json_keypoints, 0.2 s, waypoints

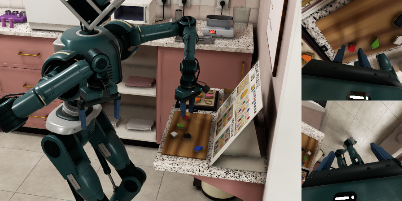R 255 -341 228, -1 0 -100, -55 -83 0, 110. L 407 133 46, 1 1 -100, -43 -90 -1, 39. Base. Camera 837 -1337 896, -33 82 -46, 93 38 0
{"right": {"points": [256.1, -341.4, 348.0, 291.3, -287.2, 227.8, 219.5, -395.5, 228.2]}, "left": {"points": [405.4, 131.3, 166.2, 394.2, 106.0, 45.8, 419.3, 159.2, 46.6]}, "base": [0.0, 0.0, 0.000]}

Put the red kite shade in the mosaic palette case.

{"right": {"points": [257.4, -340.8, 348.5, 291.8, -286.3, 228.1, 220.4, -395.0, 228.8]}, "left": {"points": [405.2, 133.4, 153.2, 393.4, 106.7, 33.2, 418.0, 160.2, 33.3]}, "base": [-0.4, 0.0, 0.000]}
